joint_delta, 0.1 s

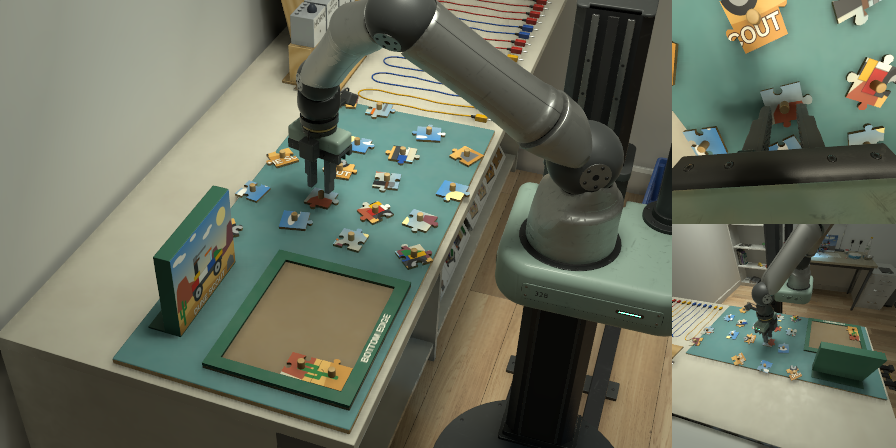R joints 63 46 -48 112 49 45 54, -43 -470 51, 0 0 -100, 24 97 0, 28. Torso joints 516. Camera 1342 67 1115, -74 -27 -62, -34 94 -1

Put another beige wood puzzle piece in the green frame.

R501502503501503497498500
